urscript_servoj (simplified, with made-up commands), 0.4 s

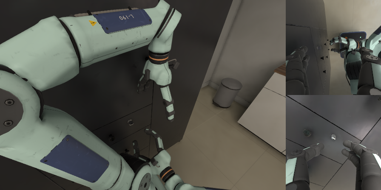R joints -1 100 54 134 143 59 144, 204 374 100, 0 100 0, 90 0 44, 56, tips 0 -40 176, 15 39 178, -15 38 178. L joints 25 -29 14 116 -47 107 43, 260 368 334, 0 0 -100, 0 -100 0, 152, tips 0 92 177, 15 -91 178, -15 -91 178. Torso joints 306. Camera 15 71 700, 40 64 -66, 84 -54 0
right: servoj([-0.0185, 1.7473, 0.9476, 2.3384, 2.4969, 1.0309, 2.5148])
right: rq_move(161)
right: set_thumb([0.000, -0.040, 0.176])
right: set_index([0.015, 0.039, 0.178])
right: set_middle([-0.015, 0.038, 0.178])
left: servoj([0.4433, -0.5092, 0.2384, 2.0197, -0.8184, 1.8652, 0.7455])
left: rq_move(0)
left: set_thumb([0.000, 0.092, 0.177])
left: set_index([0.015, -0.091, 0.178])
left: set_middle([-0.015, -0.091, 0.178])
set_torso([0.306])

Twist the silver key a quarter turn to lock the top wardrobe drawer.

halt
